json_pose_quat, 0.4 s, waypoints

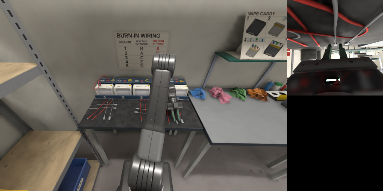R 426 -202 19, -77 -17 -61, 21 -98 1, 23. Base. Head 3 38. Camera -82 4 623, 79 4 -62, 5 -100 0
{"arm": {"position": [0.426, -0.202, 0.019], "rotation": [0.049, 0.893, 0.094, -0.437], "gripper": 0.023}, "base": [0.000, 0.000, 0.000], "head": [0.052, 0.662]}

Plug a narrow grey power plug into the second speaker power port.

{"arm": {"position": [0.425, -0.203, 0.016], "rotation": [0.049, 0.893, 0.096, -0.437], "gripper": 0.000}}
